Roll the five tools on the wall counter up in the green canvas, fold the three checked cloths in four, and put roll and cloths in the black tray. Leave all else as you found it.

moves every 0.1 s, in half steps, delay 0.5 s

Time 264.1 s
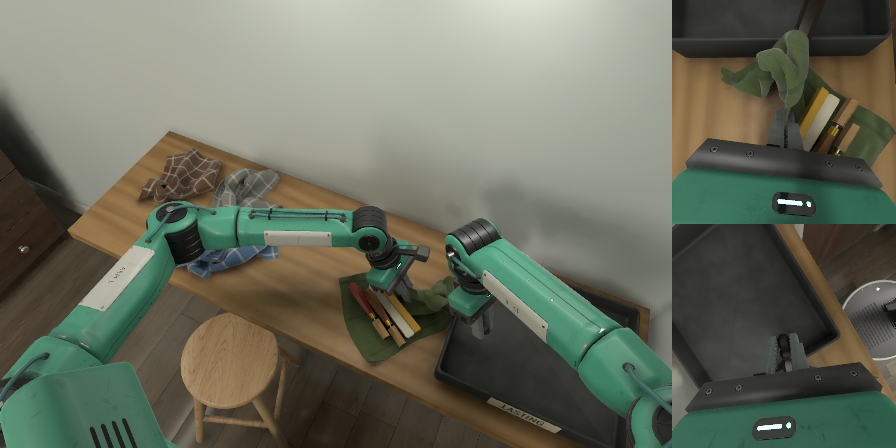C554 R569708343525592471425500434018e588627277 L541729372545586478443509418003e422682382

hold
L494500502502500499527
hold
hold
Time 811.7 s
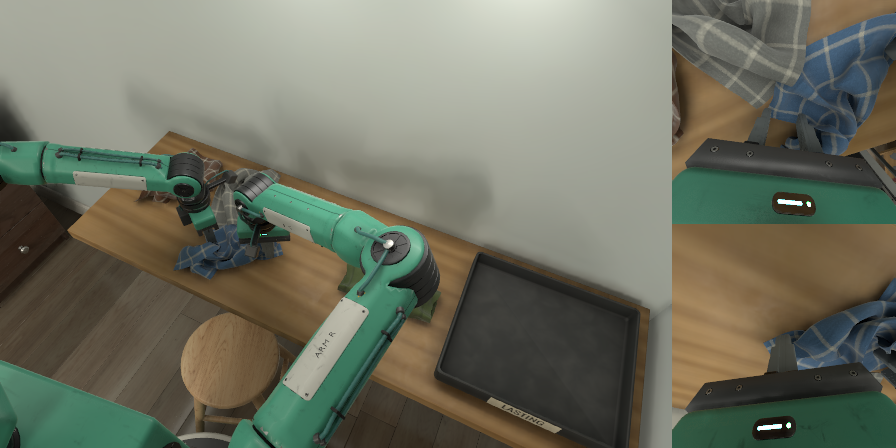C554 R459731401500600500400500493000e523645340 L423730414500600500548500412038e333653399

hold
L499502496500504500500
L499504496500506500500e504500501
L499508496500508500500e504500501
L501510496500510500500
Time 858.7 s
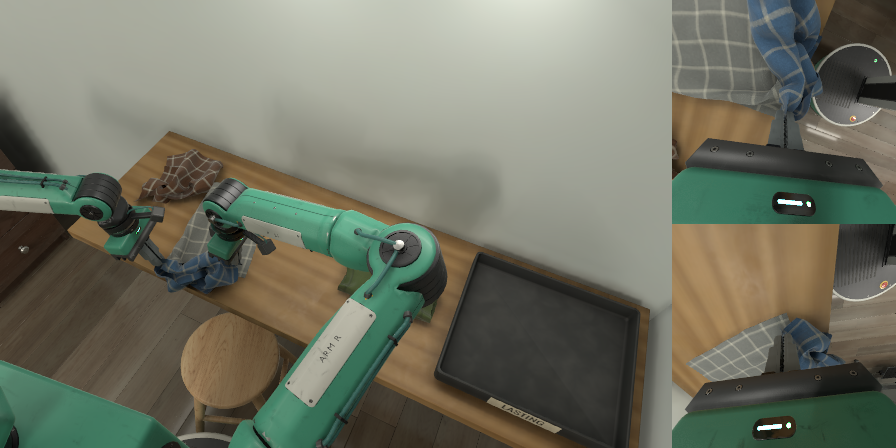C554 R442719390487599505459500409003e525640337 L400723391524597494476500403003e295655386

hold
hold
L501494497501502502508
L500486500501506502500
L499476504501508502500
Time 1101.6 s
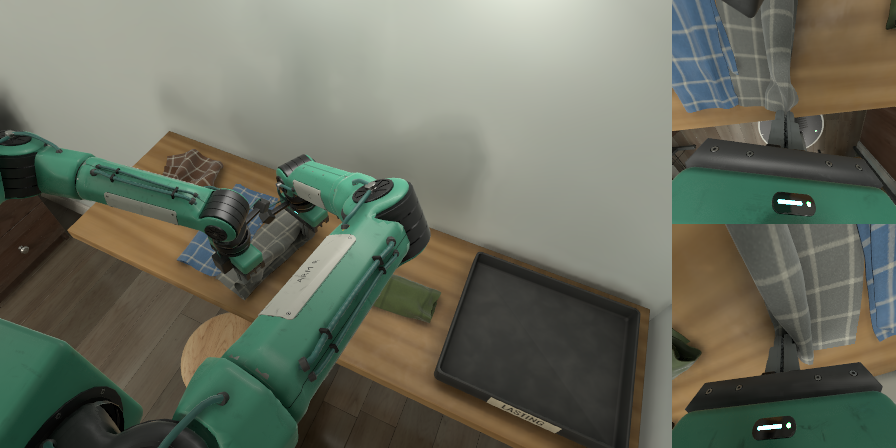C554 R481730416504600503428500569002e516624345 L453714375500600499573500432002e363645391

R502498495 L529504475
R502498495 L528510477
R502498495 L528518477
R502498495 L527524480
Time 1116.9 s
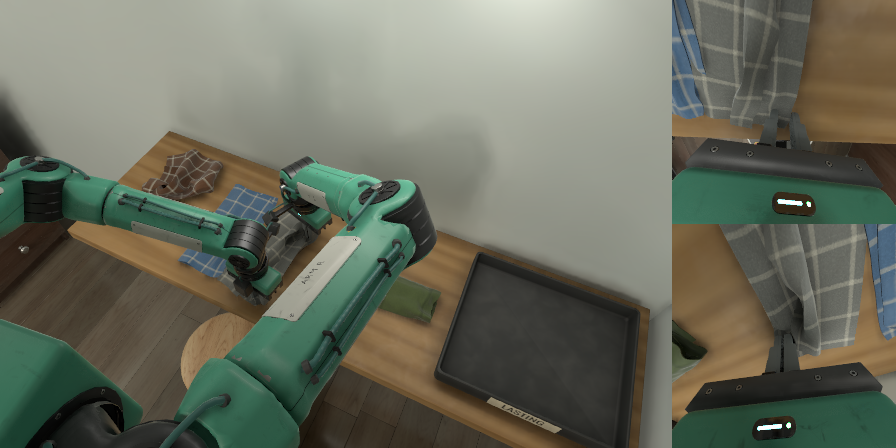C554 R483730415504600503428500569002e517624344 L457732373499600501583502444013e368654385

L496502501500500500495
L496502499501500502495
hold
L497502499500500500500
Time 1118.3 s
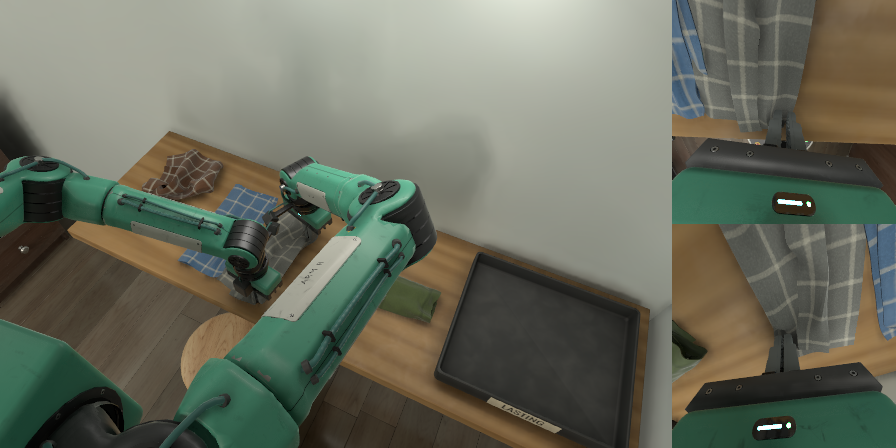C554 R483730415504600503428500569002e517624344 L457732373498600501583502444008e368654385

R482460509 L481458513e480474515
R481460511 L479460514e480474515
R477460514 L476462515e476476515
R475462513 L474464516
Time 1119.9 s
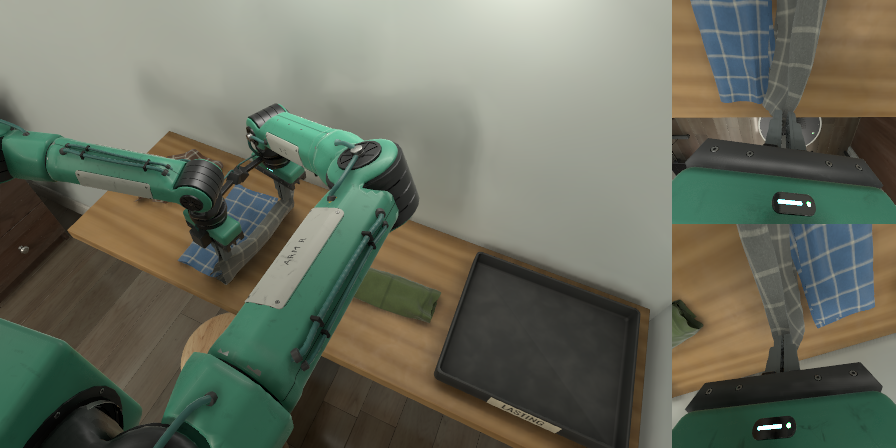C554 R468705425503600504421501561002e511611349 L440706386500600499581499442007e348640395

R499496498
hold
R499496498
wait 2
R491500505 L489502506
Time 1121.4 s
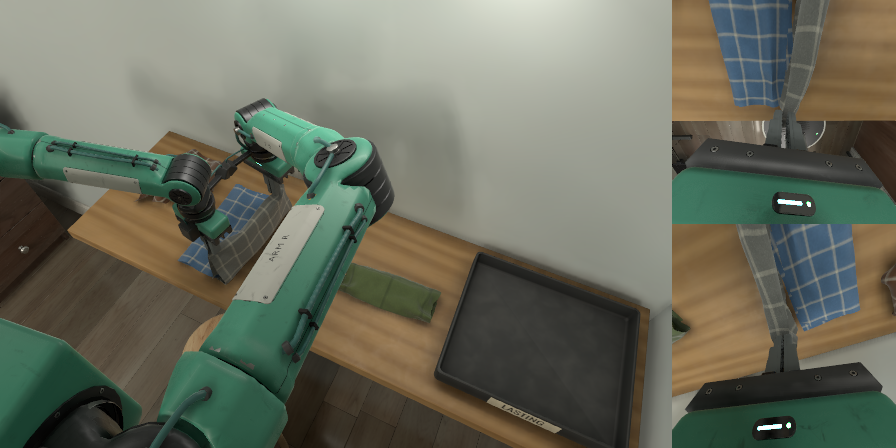C554 R461706430503600503421501561002e503614353 L433709391500600499581499442007e341640395

R538508470 L533508474503500501500
R533510474 L527510476503500503500
R529514475 L526516476506500504500
R528518477 L524520479506500506500
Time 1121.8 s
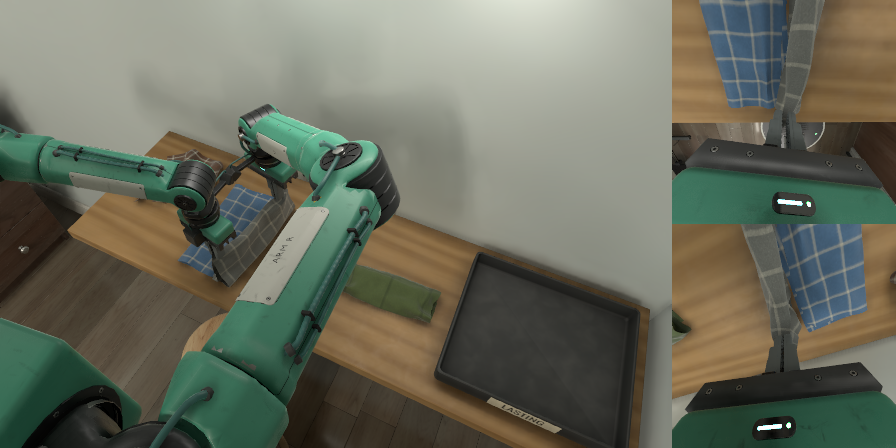C554 R466708426503600504421500561002e507614351 L437712388500600499581499442007e345641394

R526522476 L523520481507500508500
R526524478 L523520481509500507500
R524526479 L521524482509500507500e549506489
R521526482e508512493 L517524483507500508500e545506489
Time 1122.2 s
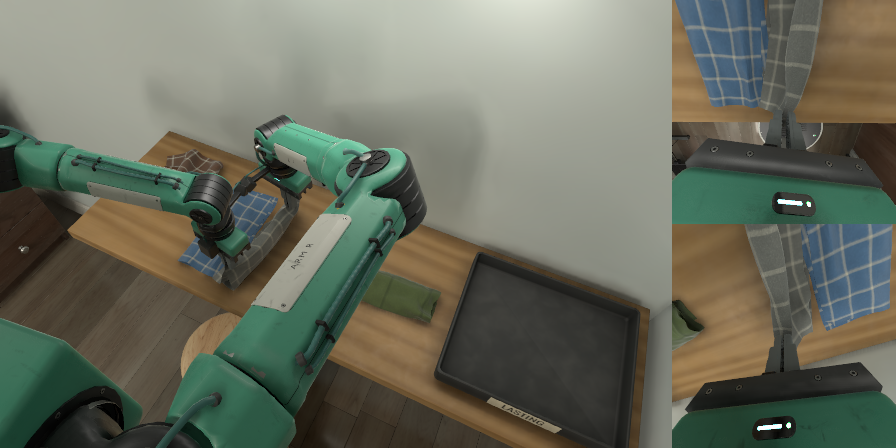C554 R473710422503600504421500561002e513613348 L443714383498600501581502442007e352643393

R519528483 L514522486508500510500e542506487
R517528483 L512522487509500507500e540508486
R516530484 L513524489509500507500
R516530486 L511524490507500508500
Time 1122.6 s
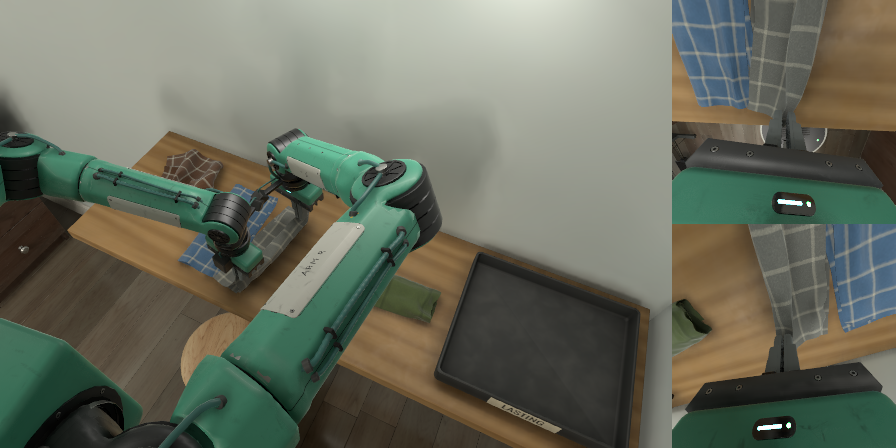C554 R478715418503600504421500561002e518615345 L448719379493600507581510442007e361645391

R514530486 L507522491507500508500
R511528490 L506518492506500506500
R506520492 L504512494506500504500
R502512493 L501508496
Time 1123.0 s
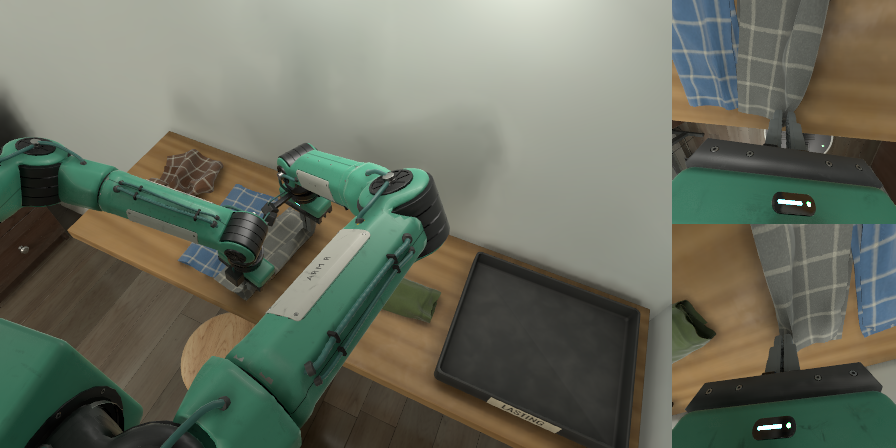C554 R483722414503600504421500561002e520617343 L452724377486598512580518443007e370647389

R499506496 L499504498
L497502499
hold
hold
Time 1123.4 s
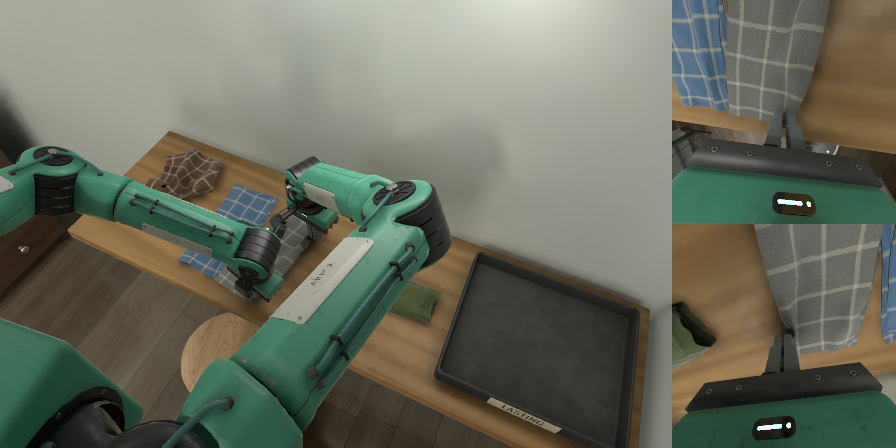C554 R486728412503600504421500561002e522621341 L454729375481597517579525444007e376649385

hold
hold
hold
R497498499
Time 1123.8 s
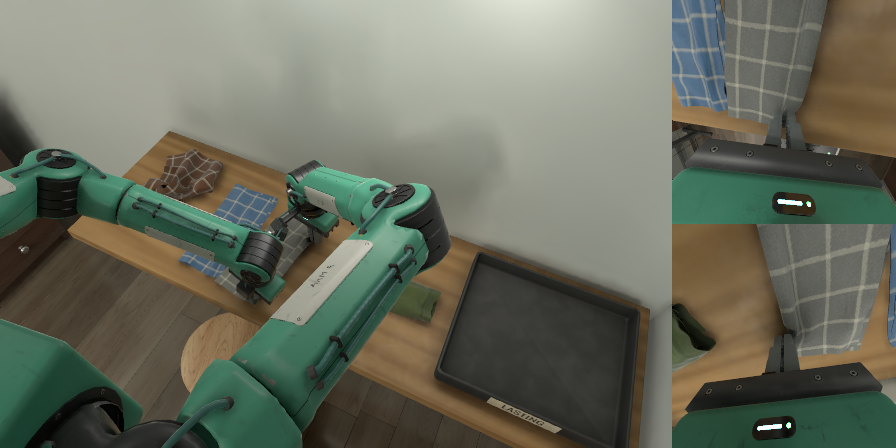C554 R486730412503600504421500561002e522622341 L454730375480596518579526444007e378649385

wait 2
R499498498500500500510 L501498497500500500505
R501496497500500500512 L503498497500500500510
R504496499 L504498499
R504496499502500499506 L504498499500500500509
R501496497 L504498499
R501496497 L504496499
hold
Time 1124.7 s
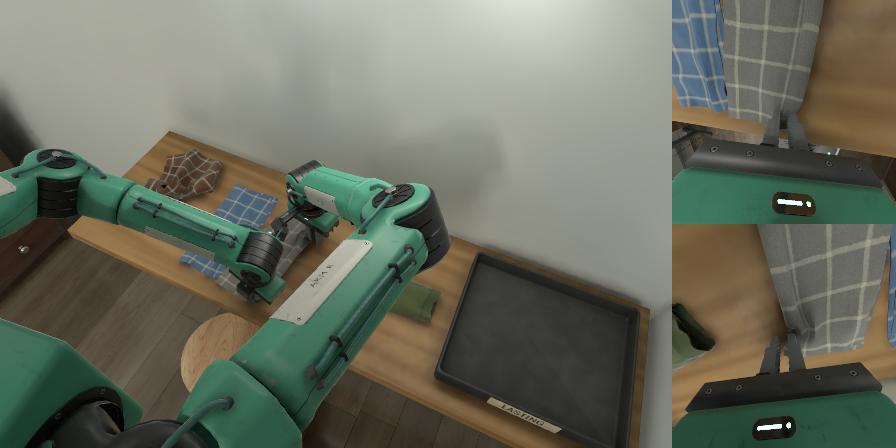C554 R486730412503600504421500561014e521623341 L454730375480596518579526444017e378649385

L499498498
hold
hold
R500478494500500500505 L504480492497504499503
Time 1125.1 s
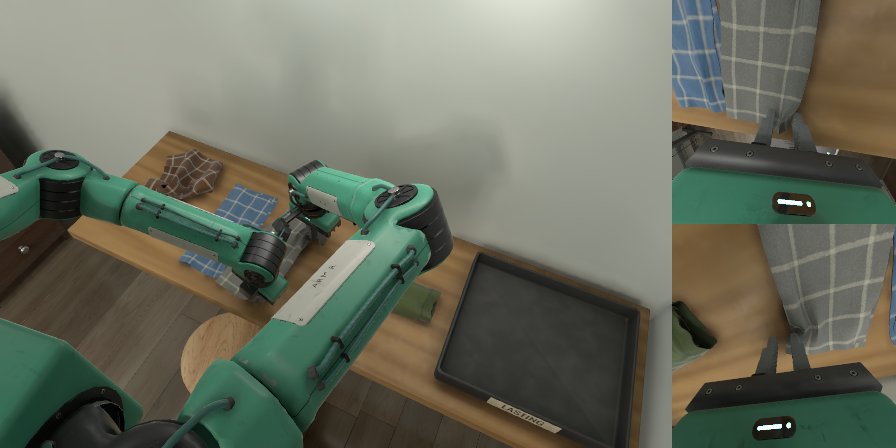C554 R487729412503600504421500561020e522622341 L456730375480596518579527444026e379649384

R503458490500500500511 L509462484494508496508
R505444490500506500500 L511450483492514494500
R503442490498512501500 L508446487489520493500
R500448494498522501500 L501450496489526493500e479472520
R496458499498530501504 L491458505491528493500e472470523
R492464503499534503500 L482466515493530492500
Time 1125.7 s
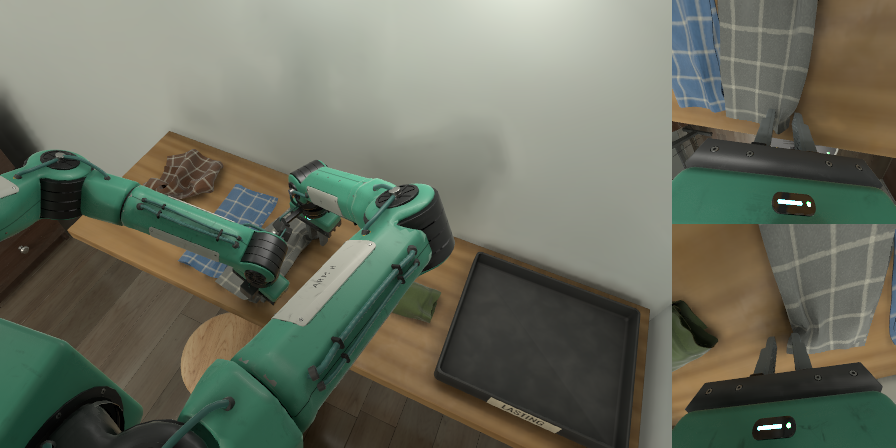C554 R487728411503600504421500561025e523621340 L457728374481597517578526443029e380649384

R491466505499534503500 L474468522491532493503
R489470506499534503500 L466470529491532493500
R485472512499536503503e485488512 L458472536491532493503
R483476517499536503500 L448478546491530493500
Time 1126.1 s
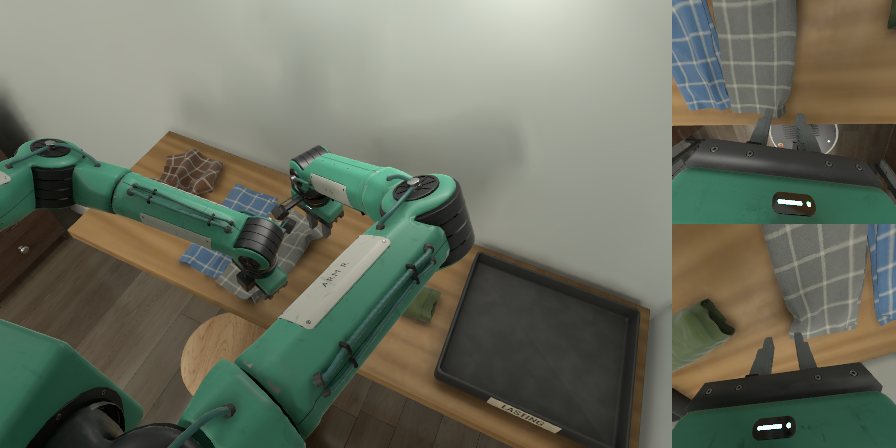C554 R489717410503600504427500568031e527614338 L459718372487598513570518431034e377644387

R479480520498534501500 L439482555494530494500
R479488520498530501500 L438488558494528494500
R479492520501526502500 L441490557494524494500
R484496516501520502500 L451494547495518498500e447486506
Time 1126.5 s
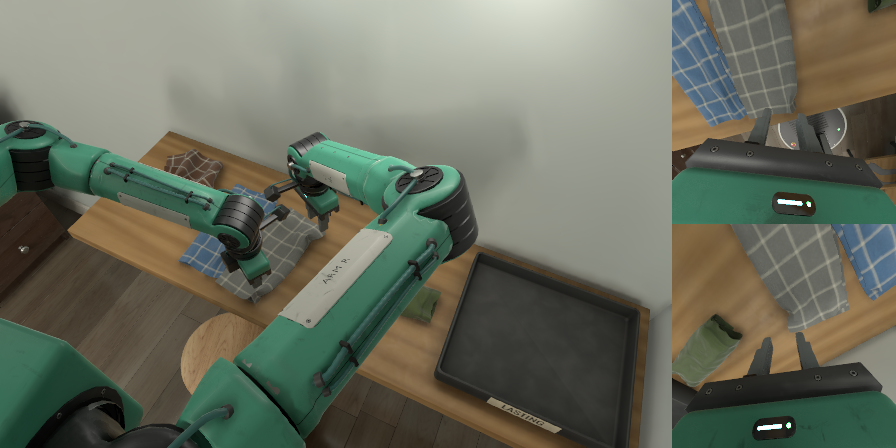C554 R487711411502600502445500584035e527611338 L454711377495600509554510416037e367639392

R487496511500514500503 L463498534497514499500e465488504
R493496505500508500500 L481500517
L493498505
hold
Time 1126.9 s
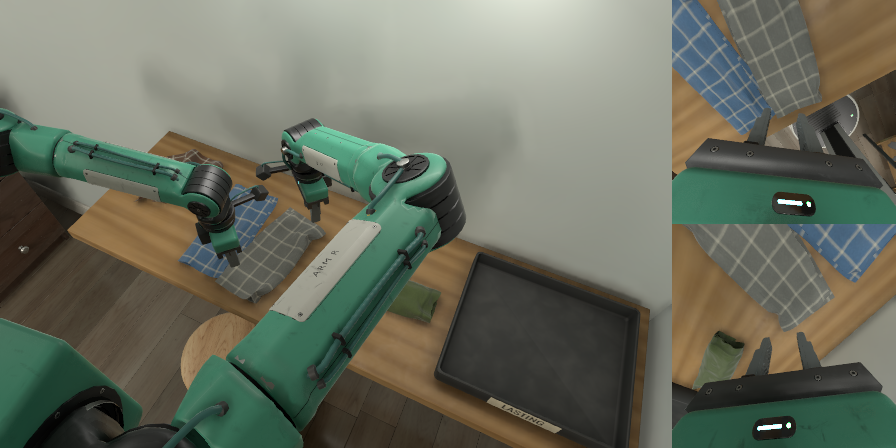C554 R484707415501600500468500595038e523609342 L443708388502600503534503406038e351635396

hold
hold
hold
R495498504500506500500 L491498516499506498500
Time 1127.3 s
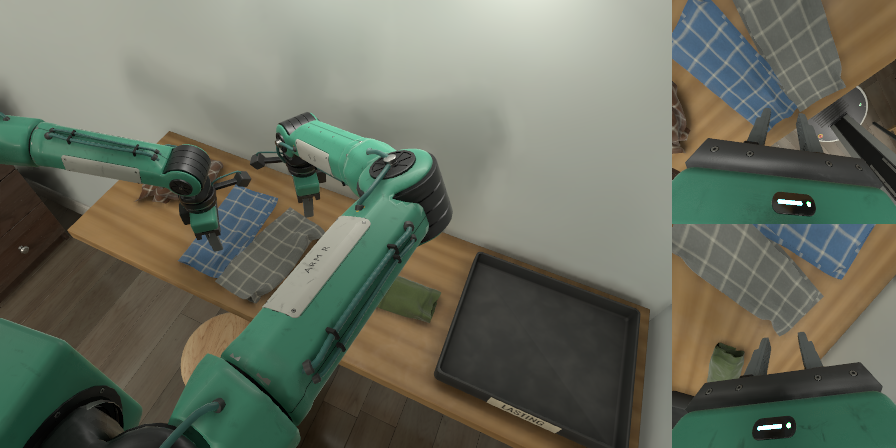C554 R481706418500600500479500598041e520610344 L435708396503600500524499403038e341633397

R491496512501514502497 L483496536501514497500
R485492522499522504500 L474494558501524497500
R476490529499528504500 L472492571501530497500
R473492531502532506500 L473492581501532497500
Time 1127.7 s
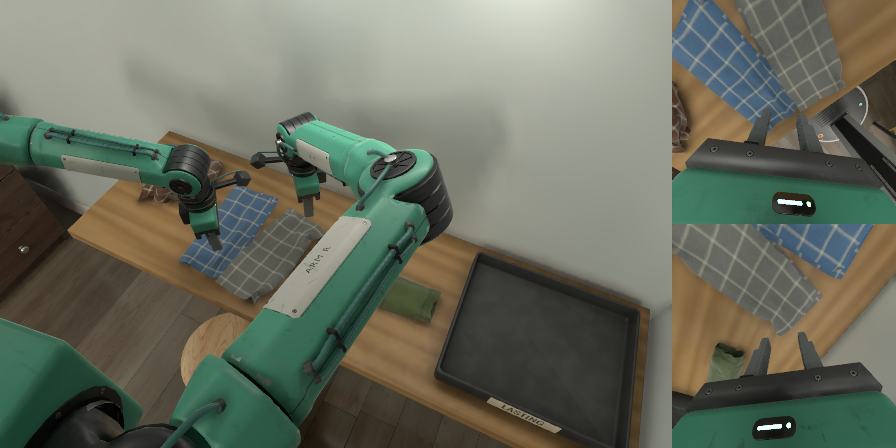C554 R481706418500600500479500598041e520610343 L435707396503600500525499403038e341633397

R471492531502532506500 L480492583501532497497
R471494531500532506500 L489494578501532497500
R466496531499530504500 L497496575501532497500e520492503
R464498530501526502500 L504496577501530497500
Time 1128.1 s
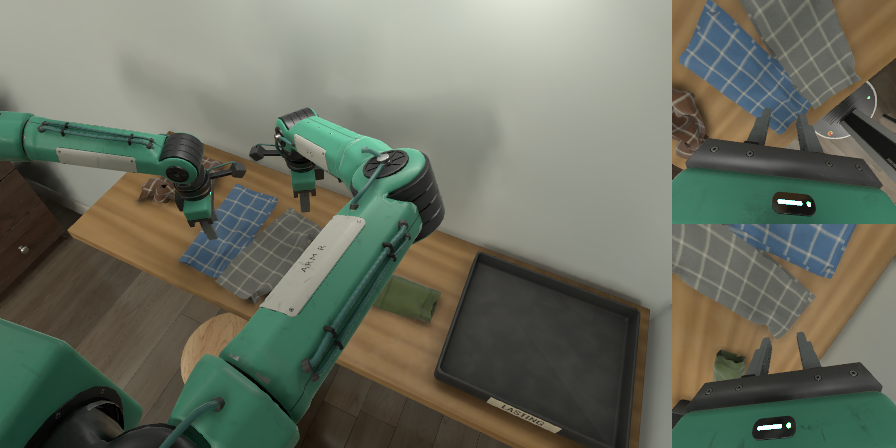C554 R479705422498600499490500600038e518611345 L431707405505600500512499401038e338632397

R460496531503522501500 L508496578502528499500
R456496532502520499500 L513498578502526499500
R454498533500520500500 L516498577502524499500
R455498529500516500500 L519498572502520499500
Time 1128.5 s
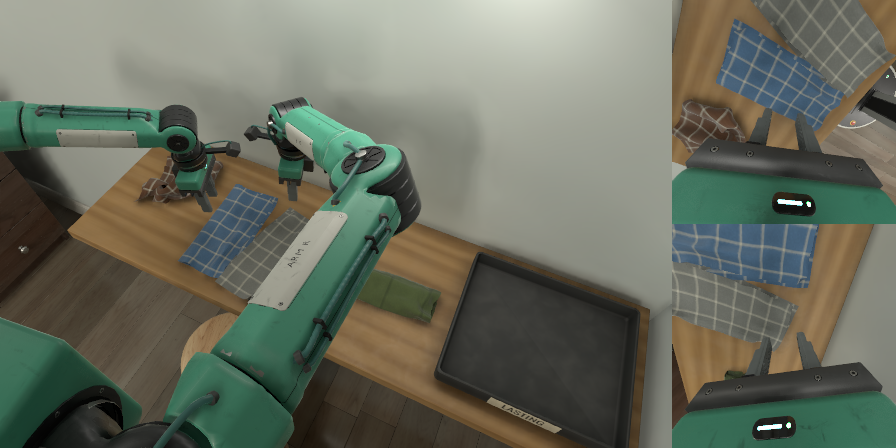C554 R473705429494600500514500599038e512613349 L427706422507600498489499401035e336630397

R460498525502514499500 L520498563502518499500
R470496517502512499500 L518498545503514501500
R478496510502508499500 L514498529503510501500
R489496504 L509496514
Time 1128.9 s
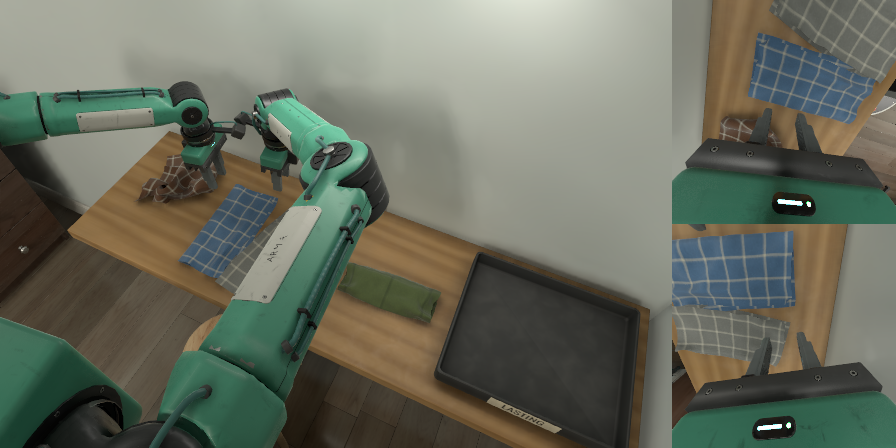C554 R463704438494600502532500595038e498616354 L430706441507600497467499406035e347630397

R496498499
L499498496500500500500
L499498496
hold
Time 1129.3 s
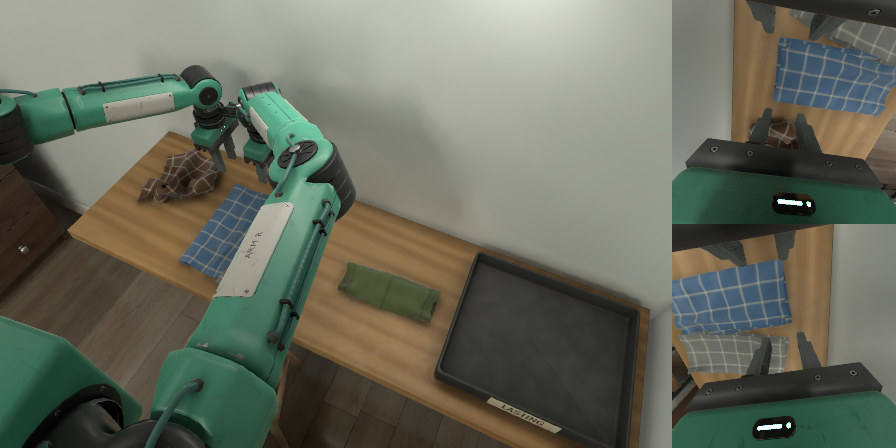C554 R456704442494600502539500592038e491618357 L433706452507600496458499409035e356630397

hold
hold
R502498495 L501496496
R504498494
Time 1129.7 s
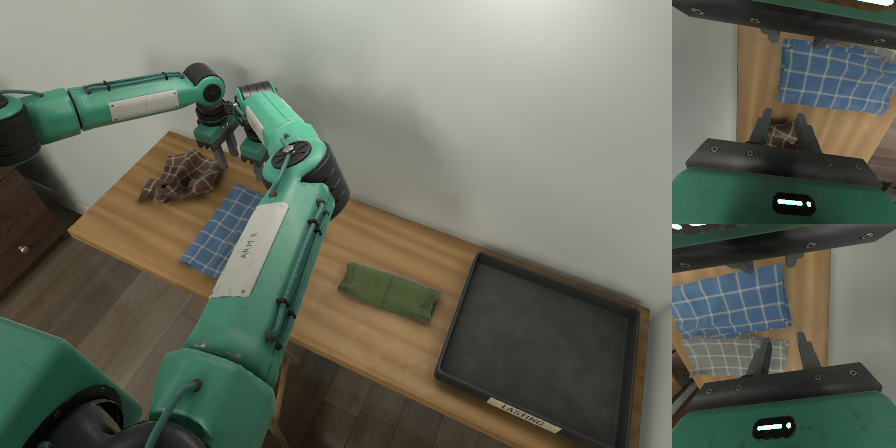C554 R455704443494600503540500592038e489619357 L434706453507600496456499410035e359630396

hold
L501498496
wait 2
R499502496 L499502496
R499514496e486524503 L499514496e513514500
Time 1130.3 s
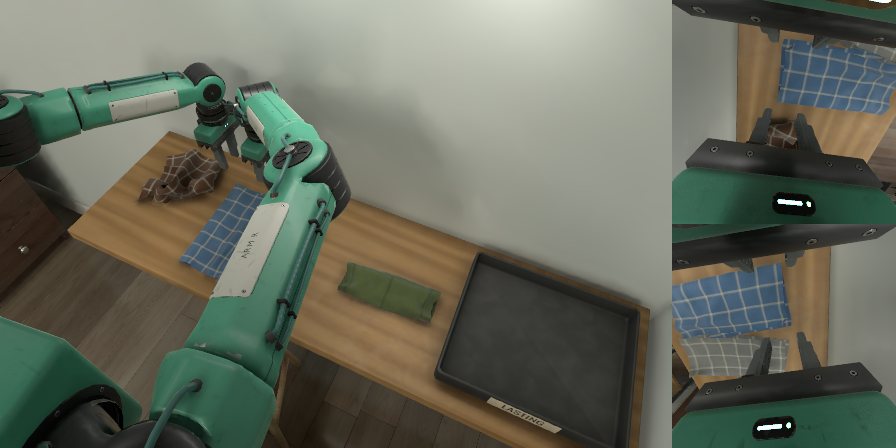C554 R456705442494600503540500592038e489619357 L434706453507600496457499410035e360630396

R501532496e488542502 L499532498e513530500
R501546496e488556502 L499546498e514546497
R501548497e485556501 L501548497e515550495
R501542496e486550503 L501542496e513546495
R501536496e488546502 L499536496e512542498
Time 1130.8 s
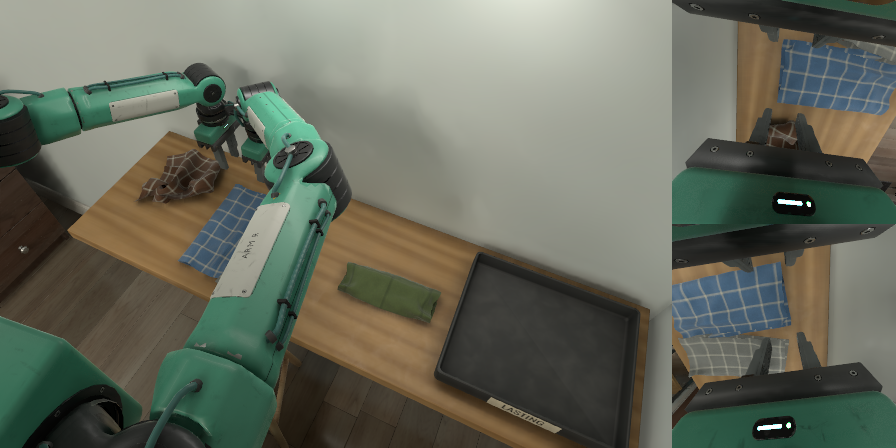C554 R456705442494600503540500592038e489620357 L434706453507600496457499410035e360631396

R501528496e490544501 L497530499e510538499
R501522496e494538502 L499522498e508534499
hold
hold
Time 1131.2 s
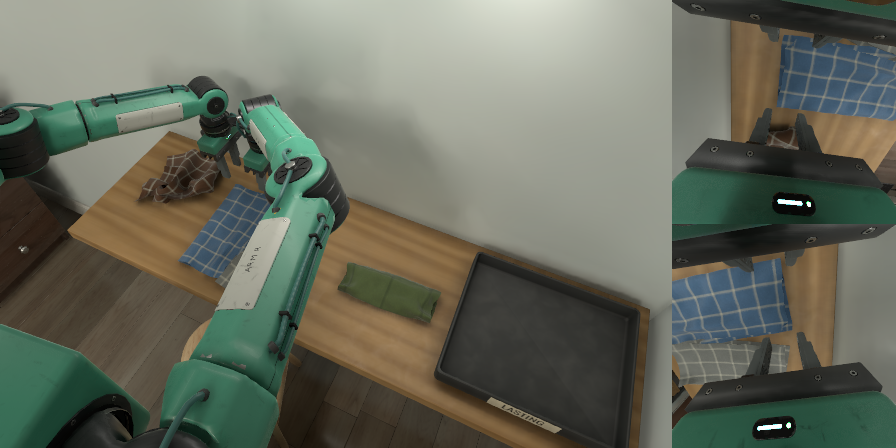C554 R456714442494600503540500592038e489627357 L434715453507600496456499410035e360638396

hold
hold
hold
R499504498498502501500 L499504498
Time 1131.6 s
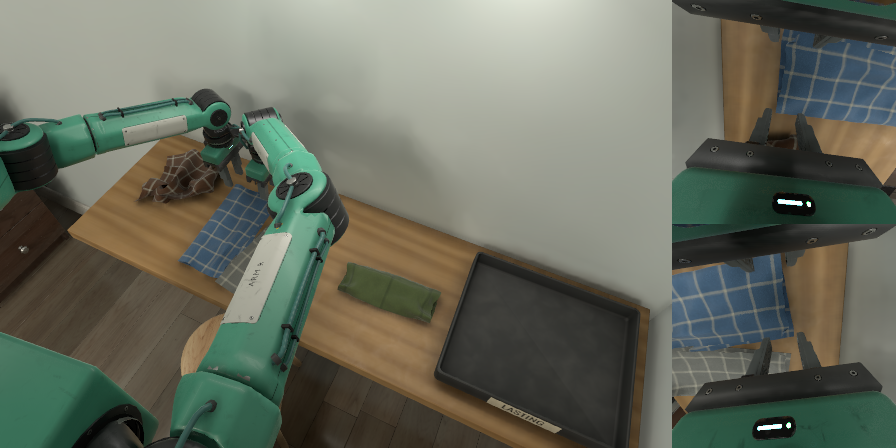C554 R456721442494600503540500592038e489634357 L434722453507600496457499410035e360646396

R497510499 L499510498
R496518499497504503500 L498516501499500503500
R494522502497504503500 L496520501497500503500
R496524501497504503500 L498522501
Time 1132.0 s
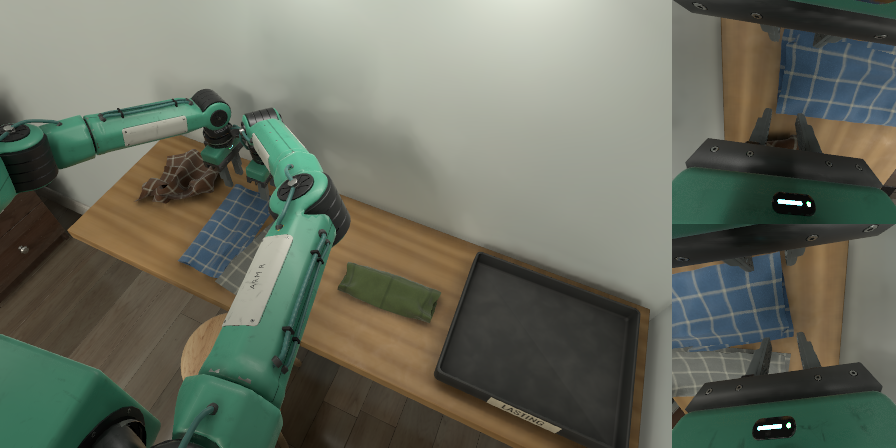C554 R456721442494600503540500592038e489635357 L434722453507600496457499410035e360646396

R497520499 L500520500498500501500
R497514497498502501500 L498514501
R497508497 L499508498
R499502496500502500500
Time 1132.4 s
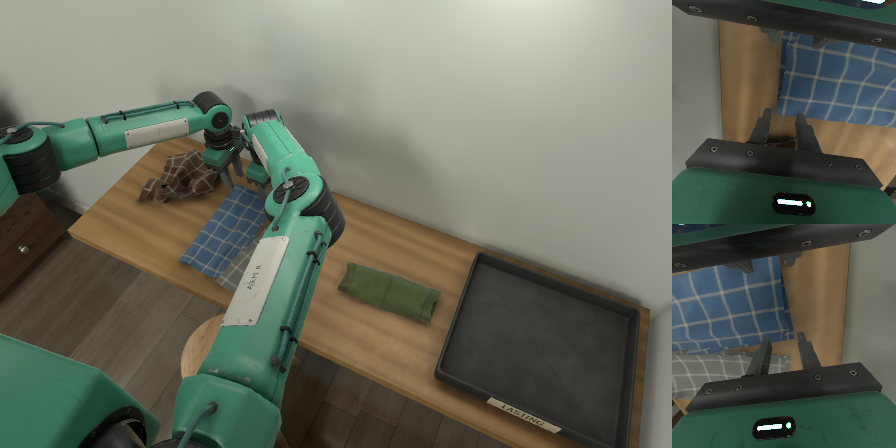C554 R456723443493600501541502591038e487637357 L434724453506600496457499410035e361647396

hold
R501498496
hold
hold
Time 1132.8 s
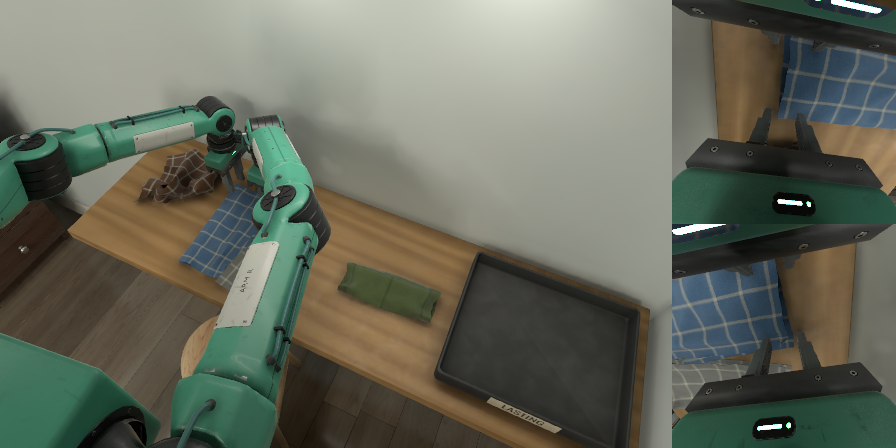C554 R455728444492600499543504590038e481642358 L434729454505600494457496410035e365650395

hold
hold
R500496494
hold
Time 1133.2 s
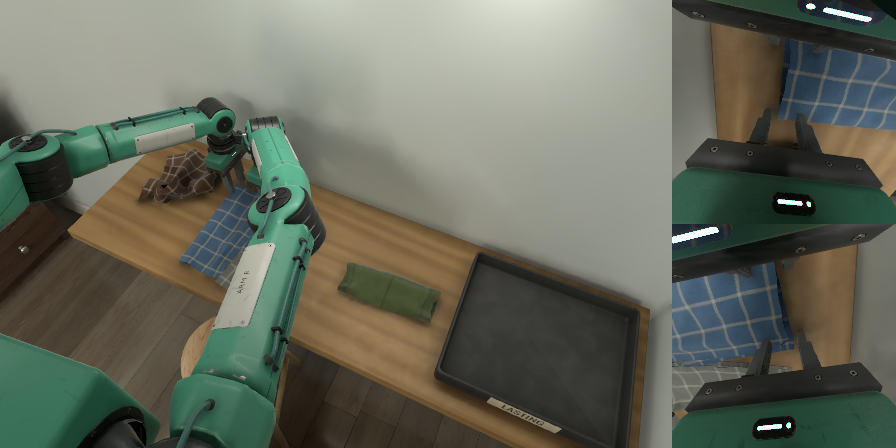C554 R455729444492600499544504590038e480643358 L434730454505600494456497410035e365650394

hold
hold
R500500494 L499502496
R500504494 L499506496
R500508494 L499508496
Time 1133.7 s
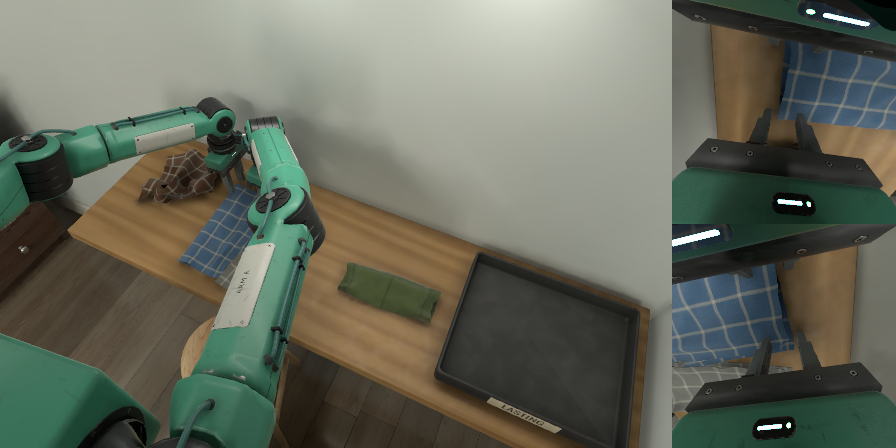C554 R454729444492600499544504590038e480643358 L434730454505600494456497410035e365650394

R501508496 L499508496
R501508496 L499508496
R500506494 L501506496
R500504494 L501504496
L499500496499500503500
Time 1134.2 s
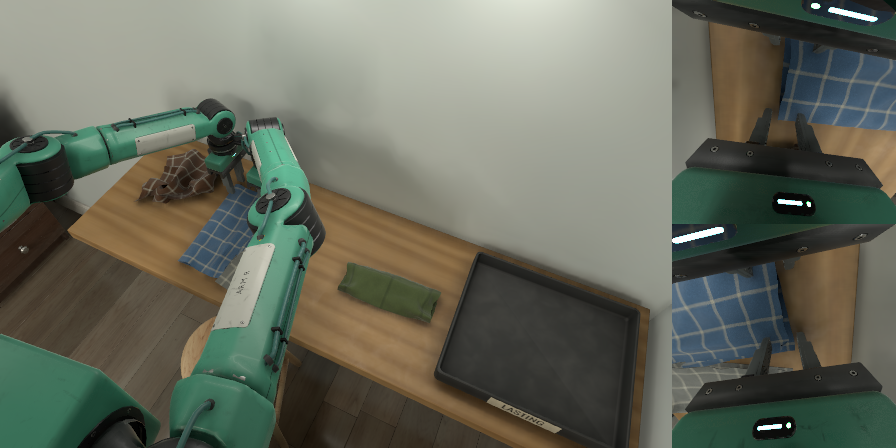C554 R454730444492600499544504590038e480644358 L434731454505600494457497410035e366650394

L499500496
L501500497500500500500
hold
hold
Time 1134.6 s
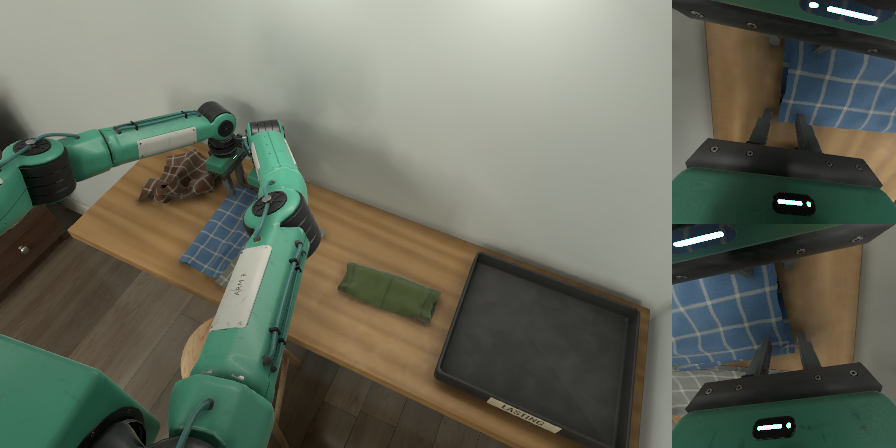C554 R454731444492600499544504590038e478645358 L434732454505600494456497410035e367652394

hold
hold
L499502496
hold
hold
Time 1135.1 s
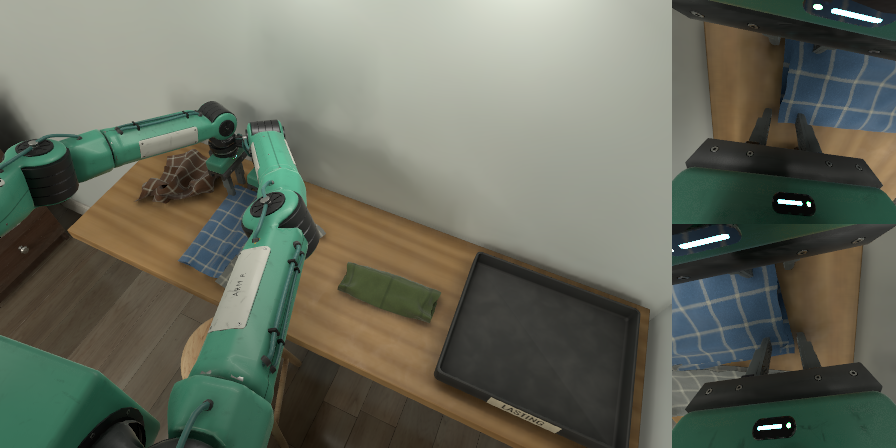C554 R454731444492600499544505590038e478646358 L434732454505600493456496410036e368652393

R499504492500500500494 L499502496500500500493
R499504492500500500488 L498502494500500500487
R499502492 L497502492
R499504492502500499491 L497502492500500500493
R499504490 L497502492
R499504490500500500493 L497502492500500500494
R499504490 L497502492
R499504490500500500493 L495504493500500500494
